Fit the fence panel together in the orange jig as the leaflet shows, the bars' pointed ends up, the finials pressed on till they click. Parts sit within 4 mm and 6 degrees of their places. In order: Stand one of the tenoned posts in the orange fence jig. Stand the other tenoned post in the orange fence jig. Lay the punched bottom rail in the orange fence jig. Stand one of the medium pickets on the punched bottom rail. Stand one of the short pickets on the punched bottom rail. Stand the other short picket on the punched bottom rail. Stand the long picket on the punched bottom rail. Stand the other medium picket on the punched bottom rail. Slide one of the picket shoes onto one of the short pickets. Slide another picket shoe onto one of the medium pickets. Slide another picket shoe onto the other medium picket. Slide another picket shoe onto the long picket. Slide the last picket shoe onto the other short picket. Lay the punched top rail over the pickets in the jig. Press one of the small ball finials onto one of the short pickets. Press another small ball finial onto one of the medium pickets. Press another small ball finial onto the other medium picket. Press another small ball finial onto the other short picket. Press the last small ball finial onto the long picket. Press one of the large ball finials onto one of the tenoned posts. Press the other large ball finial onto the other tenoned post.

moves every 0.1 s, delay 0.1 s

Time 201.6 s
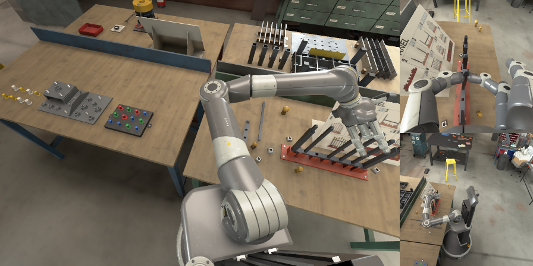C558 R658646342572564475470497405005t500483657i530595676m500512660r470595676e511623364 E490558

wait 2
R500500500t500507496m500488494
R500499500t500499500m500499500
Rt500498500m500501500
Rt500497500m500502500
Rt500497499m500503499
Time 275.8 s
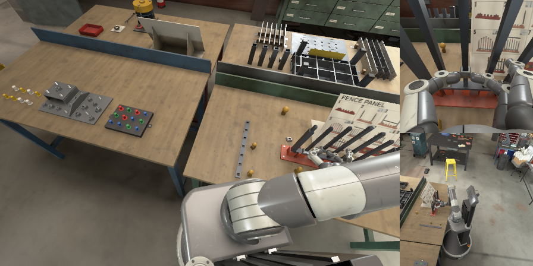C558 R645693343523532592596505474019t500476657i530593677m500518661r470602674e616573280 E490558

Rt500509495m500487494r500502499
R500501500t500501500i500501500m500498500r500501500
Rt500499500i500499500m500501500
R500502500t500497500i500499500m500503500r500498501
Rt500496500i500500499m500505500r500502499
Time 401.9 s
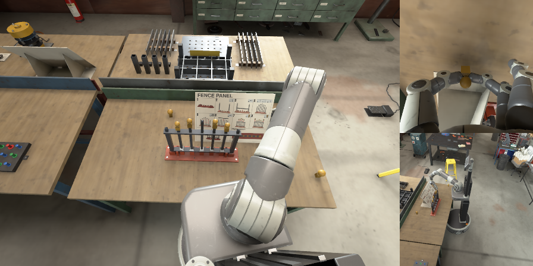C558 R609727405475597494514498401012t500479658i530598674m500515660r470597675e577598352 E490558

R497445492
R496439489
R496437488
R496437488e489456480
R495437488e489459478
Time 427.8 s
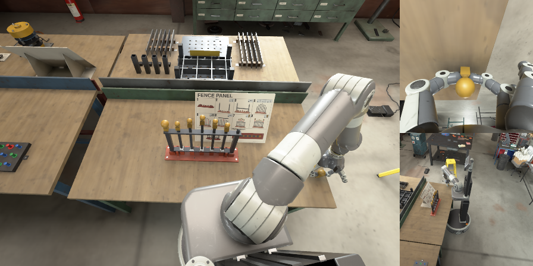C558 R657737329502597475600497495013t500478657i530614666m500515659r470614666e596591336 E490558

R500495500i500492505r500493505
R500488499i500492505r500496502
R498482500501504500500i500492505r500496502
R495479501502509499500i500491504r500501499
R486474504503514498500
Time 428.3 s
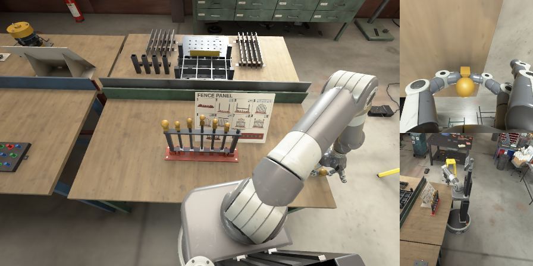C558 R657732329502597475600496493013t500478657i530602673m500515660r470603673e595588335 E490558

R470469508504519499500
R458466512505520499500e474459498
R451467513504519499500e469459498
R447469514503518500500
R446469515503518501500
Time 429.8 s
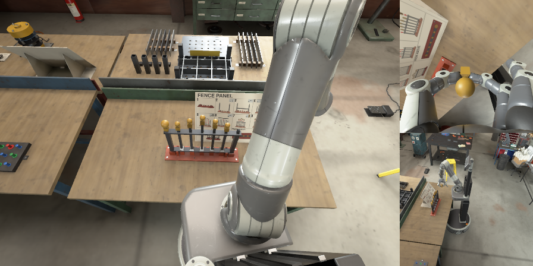C558 R581682350486599496544502410013t500478657i530595676m500515660r470603673e540536320 E490558

R447469514497518505500
R448470514497518504500
R451473513497517504500e489488471
R457477511497514504500e494492477
R467486509497511504500e495496487
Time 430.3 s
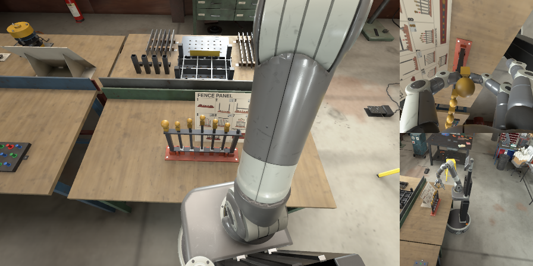C558 R552666357478598498510500401013t500478657i530595676m500515660r470603673e528527303 E490558

R479496507498508503500
R488501504499505502500
R496501501499502501500
hold
hold
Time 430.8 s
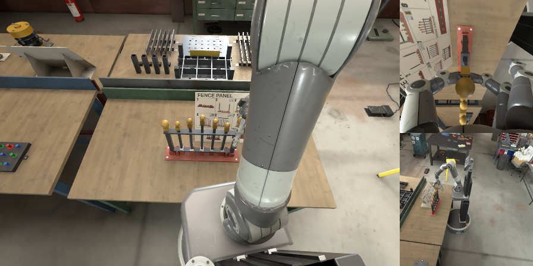C558 R541663360474597498497497400013t500478657i530595676m500515660r470603673e526526300 E490558

hold
R501508500
R501515501500500499500
R500517501
R500515500
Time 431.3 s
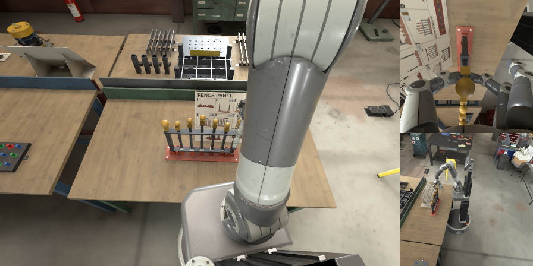C558 R542667360474597498497497400013t500478657i530595676m500515660r470603673e525528304 E490558

R500513499
R501511500
R501507500
hold
hold
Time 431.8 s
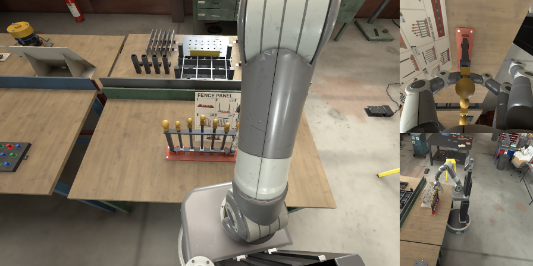C558 R542673360475597498497497400013t500478657i530595676m500515659r470603673e524530310 E490558

Rt500508497m500487494r500503499
R500502500t500499500m500499500r500501500
Rt500498500m500501500
R500501500t500497500m500502500
R500500500t500497500m500503500
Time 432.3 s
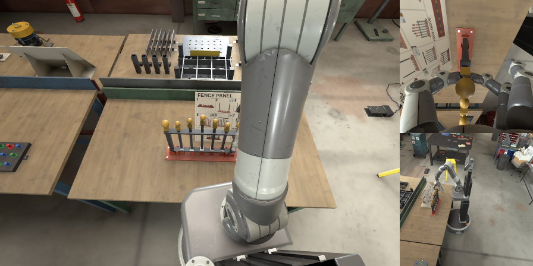C558 R542673360475597498497497400016t500477657i530595676m500516660r470604673e524530310 E490558

Rt500492502i500508496m500510500r500506496
Rt500487502i500516492m500519500r500508495
R499499500t500490501i500522487m500515500r500515489
Ri500519488m500508500r500511492
Ri500514490r500514489
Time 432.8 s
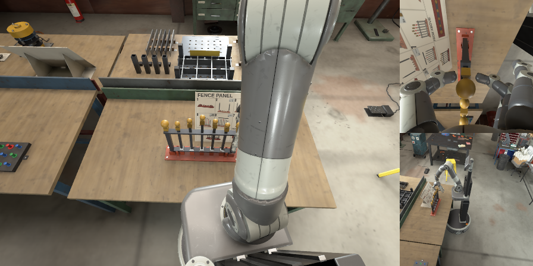C558 R542673360475597498497497400043t500466659i530609669m500532660r470609670e524530309 E490558

R500499500i500508493r500512490
R500492500
R500482500i500502498r500508493
R500468500t500501500i500503497r500505496
R498458502i500503497r500505496
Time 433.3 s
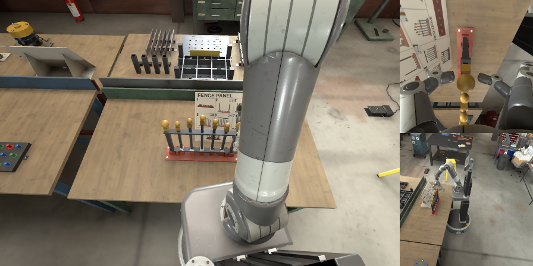C558 R542669360475597498497497400047t500464658i530620661m500534660r470620661e524528305 E490558

R492455508i500503497
R487461511i500503497
R488482494i500503497r500502498
R494502471r500502498
R503501459i500503497
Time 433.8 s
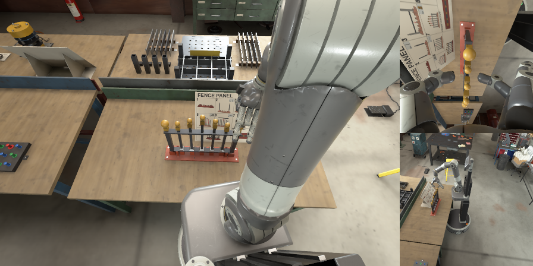C558 R537650361475597498497497400046t500464658i530618663m500534660r470623659e529523288 E490558

R510491459
R511489469r500503497
R507493480
R503497491i500506495
R501499497
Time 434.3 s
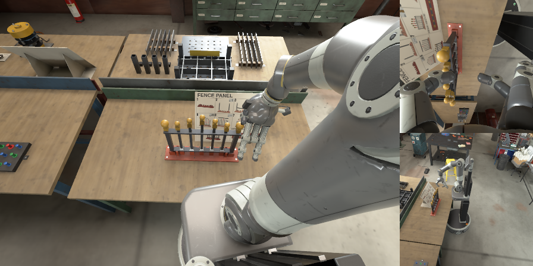C558 R541648344475597499496498400046t500464658i530616665m500534660r470623659e539521268 E490558

hold
Ri500505496
Ri500505496
Ri500505496
Ri500504496
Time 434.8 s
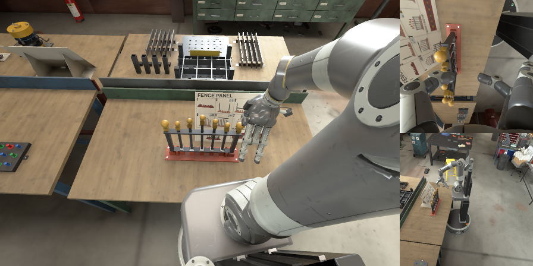C558 R541647343475597498497497400046t500464658i530620661m500534660r470623659e539521267 E490558

hold
hold
hold
hold
hold
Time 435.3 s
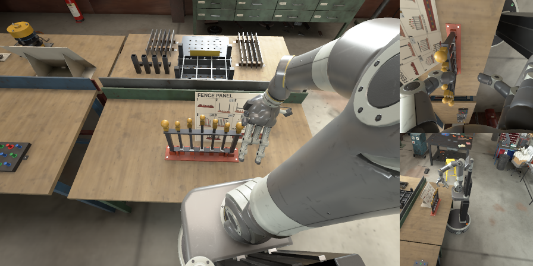C558 R541647343475597498497497400046t500464658i530624657m500534660r470623659e539521267 E490558

hold
hold
hold
hold
hold
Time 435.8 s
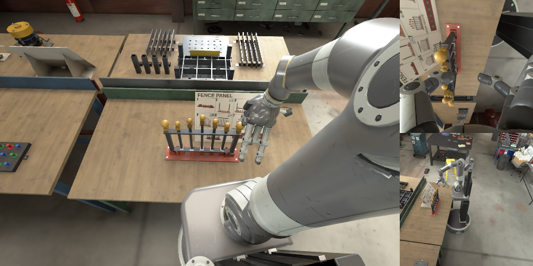C558 R541647343475597498497497400046t500464658i530624657m500534660r470623659e539521267 E490558

done
